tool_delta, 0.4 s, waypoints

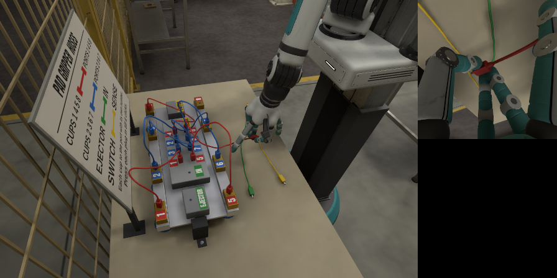R 150 584 580, -16 98 11, -47 -18 86, 9, tips 0 -26 144, 96 -31 143, 6 -2 148, -5 0 149, -89 -29 145. Base. Camera 668, 1 73 69, 100 -1 0

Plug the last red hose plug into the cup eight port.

R476485536497490524501t500504499i500500500m489496495r510494494l500500500 B500501500
